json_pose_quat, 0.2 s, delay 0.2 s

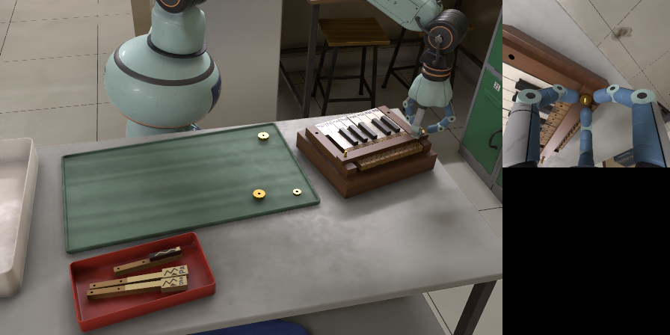R 563 -337 89, 0 0 -100, 48 -88 0, 25, tips 0 -21 132, 18 10 133, -18 10 133. Base. Camera 192 -1398 818, -2 78 -63, 100 4 1
{"arm": {"position": [0.563, -0.337, 0.089], "rotation": [0.002, 0.969, 0.248, 0.001], "gripper": 0.025, "thumb": [0.000, -0.021, 0.132], "index": [0.018, 0.010, 0.133], "middle": [-0.018, 0.010, 0.133]}, "base": [0.000, 0.000, 0.000]}

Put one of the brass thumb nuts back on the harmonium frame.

{"arm": {"position": [0.549, -0.342, 0.113], "rotation": [0.003, 0.943, 0.334, 0.003], "gripper": 0.036, "thumb": [0.000, -0.027, 0.132], "index": [0.023, 0.013, 0.133], "middle": [-0.023, 0.013, 0.133]}}
